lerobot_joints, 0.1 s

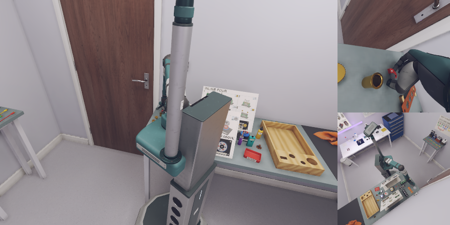R joints 44 67 95 -26 -22, 498 -414 1, -5 -26 -96, 90 -44 7, 2, tips 18 33 106, 18 57 108, 6 43 70. Torso joints 766. Base. Camera -359 573 859, 52 -65 -55, -75 -66 6
{"j1.pos": 43.5, "j2.pos": 67.4, "j3.pos": 95.2, "j4.pos": -26.1, "j5.pos": -21.9, "grip.pos": 2, "thumb_x.pos": 17.9, "thumb_y.pos": 33.4, "thumb_z.pos": 106.3, "index_x.pos": 18.4, "index_y.pos": 57.3, "index_z.pos": 107.6, "middle_x.pos": 6.4, "middle_y.pos": 43.5, "middle_z.pos": 69.9, "t1.pos": 765.8, "forward.pos": 0.0, "left.pos": 0.0, "turn_left.pos": 0.0}

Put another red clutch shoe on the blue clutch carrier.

{"j1.pos": 43.5, "j2.pos": 65.4, "j3.pos": 96.6, "j4.pos": -25.4, "j5.pos": -21.8, "grip.pos": 0, "thumb_x.pos": 17.9, "thumb_y.pos": 41.2, "thumb_z.pos": 102.0, "index_x.pos": 19.7, "index_y.pos": 48.3, "index_z.pos": 103.6, "middle_x.pos": 6.4, "middle_y.pos": 43.5, "middle_z.pos": 66.9, "t1.pos": 765.8, "forward.pos": 0.0, "left.pos": 0.0, "turn_left.pos": 0.0}
